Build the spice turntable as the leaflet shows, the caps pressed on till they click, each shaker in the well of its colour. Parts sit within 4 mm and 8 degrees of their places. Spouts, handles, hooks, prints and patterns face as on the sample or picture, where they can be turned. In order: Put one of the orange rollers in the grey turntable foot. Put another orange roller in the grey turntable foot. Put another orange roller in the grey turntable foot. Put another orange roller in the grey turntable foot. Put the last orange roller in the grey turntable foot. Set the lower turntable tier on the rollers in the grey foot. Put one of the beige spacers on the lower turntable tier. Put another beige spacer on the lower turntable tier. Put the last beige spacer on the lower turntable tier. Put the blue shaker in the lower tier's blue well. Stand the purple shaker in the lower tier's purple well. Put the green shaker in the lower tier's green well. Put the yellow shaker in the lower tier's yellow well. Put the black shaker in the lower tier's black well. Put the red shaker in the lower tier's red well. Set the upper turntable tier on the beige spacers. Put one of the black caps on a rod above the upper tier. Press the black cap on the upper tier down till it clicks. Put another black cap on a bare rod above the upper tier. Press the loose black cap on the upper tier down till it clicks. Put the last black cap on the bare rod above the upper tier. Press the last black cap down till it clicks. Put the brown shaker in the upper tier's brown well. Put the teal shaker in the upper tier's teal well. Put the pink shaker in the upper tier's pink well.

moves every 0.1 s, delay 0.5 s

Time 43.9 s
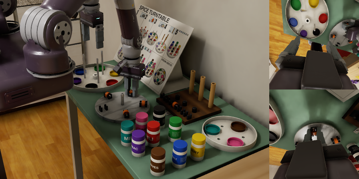C529 R498669554500600501591501459021e483549528 L458628583499600500561500421094e427511564

R500494500
R499486499
R501483498500498499500
R504484497500495499500
R512487492500490500500
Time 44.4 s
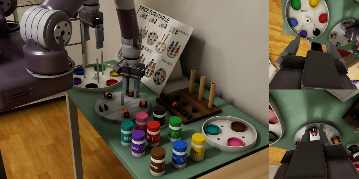C529 R498669554500600501591501459035e483549528 L458628583499600500561500421094e427511564

R521488487500485500500
R527491484500482500500
R529493482500481500500
R530495482500481499500
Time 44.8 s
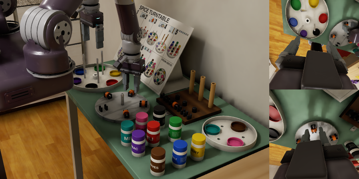C529 R498664554500600501592500461035e482545527 L458628583499600500561500421094e427511564

R530496482499481499500
R529496482499481499500
R529496482500482499500
R530496483500482500500
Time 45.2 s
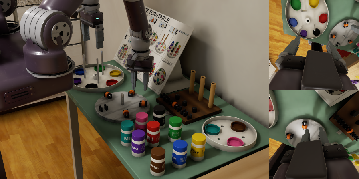C529 R508659549500600501599500483035e487541522 L458628583499600500561500421094e427511564

R530497483499481500500
R529499483499481499500
R527500483500482499500
R521502487500486499500
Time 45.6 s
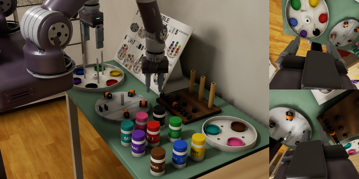C529 R521658541500600501599500512035e494541516 L458628583499600500561500421094e427511564

R512505492499491499500
R505505497499495499500
R501503499
hold
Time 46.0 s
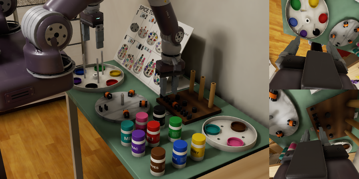C529 R534657534500600500592500539035e501543510 L458628582499600500561500421094e427511564

hold
R499499500
hold
hold
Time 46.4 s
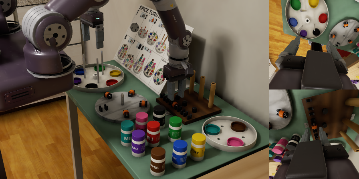C529 R539659531501600499587500550035e505546508 L458628582499600500561500421094e427511564

R499504501501500500500
R499512501
R499515501501500500500
R499514501
R499513500
R499512500
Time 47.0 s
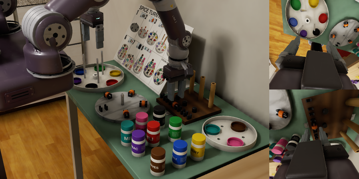C529 R539660531501600499587500550035e505546508 L458628582499600500561500421094e427511564

R499508499
hold
hold
R499499500500500500482
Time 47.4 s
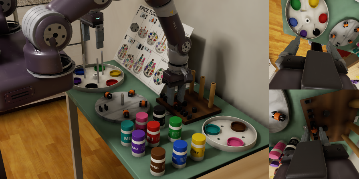C529 R539665532500600501587499550035e506551508 L458628582499600500561500421094e427511564

hold
R499498500 L499500500500500500460
R499493500 L501505501500504500460
R499485500 L504513504500511500460
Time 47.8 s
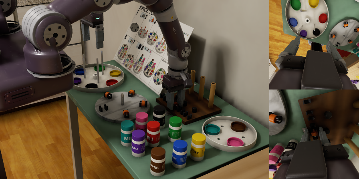C529 R539669532501600501587499550035e507555509 L458628582499600500561500421094e427511564

R497482499500503500500 L505519506500515499474
R493483499500507500500 L505522506500517499500
R485485499500512500500 L504519504501515499500
R477487498500516500500 L502514502501511500500
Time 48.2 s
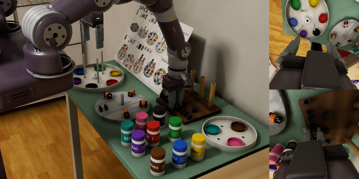C529 R539669532501600501587499550021e507554509 L458628582499600500561500421083e427511564

R472489497500518500500 L500508500500506500500
R470491497500519501500 L499504499
R474493497500517501500 L499502500500501499500
R479495498500513501500
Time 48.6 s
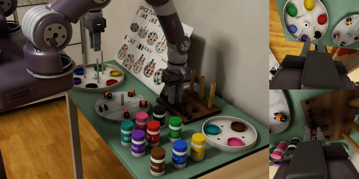C529 R538663532501600501589499545021e505548508 L461636585500600499544500410028e432517568

R479495498500513501500
R475495497500515501500
R471496497500517500500
R469497497500519500500
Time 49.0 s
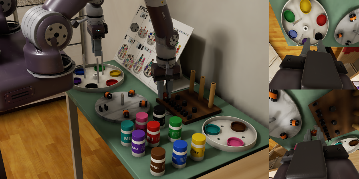C529 R527658531502600501598498521021e499540509 L461640585499600499534500406028e435520570

R469497498500519501500
R469499497500519501500
R469500497500520501500
R469501497500520500500
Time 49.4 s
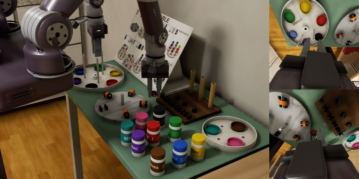C529 R518656530501600501600499499021e495536510 L461641585500600499533499406028e435520570

R470502497500518500500
R471503497500518501500
R475503498500516501500
R480503499500513500500
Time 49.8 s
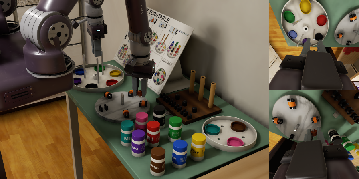C529 R504656529501600501596499471021e489533512 L461641585500600499533500406028e435520570

R478504498500514500500
R474505498500517500500
R471507497500518500500e486505516 Le499500500
R472508498500518500500
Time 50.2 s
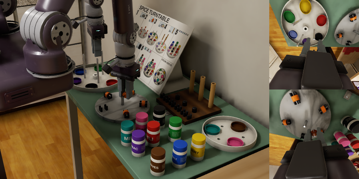C529 R492657528501600500584500445021e482532515 L461641585500600499533500406028e435520570

R478508499500515500500
R487508499500510500500
R494507498500506501500
R498504499
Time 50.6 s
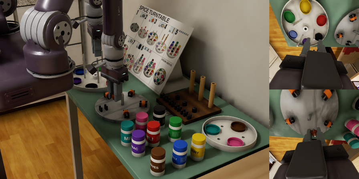C529 R482659527500600500569500428021e477533519 L461641585500600500533500406028e435520570

R500501499501500500500
hold
hold
hold
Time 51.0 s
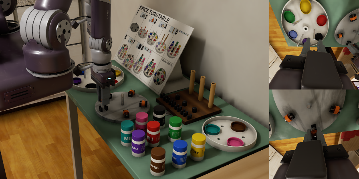C529 R472663527501600500552499414021e471536525 L461641586500600500533499406028e435520570

hold
hold
L499498498
hold
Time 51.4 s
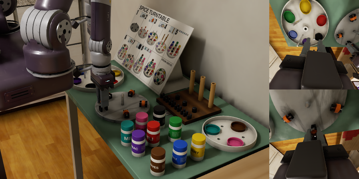C529 R472664526500600500550500413021e472537525 L461641586500600499533499406028e435520570

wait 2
R500502500
R500505500
R500507500
R500508499
R499508499
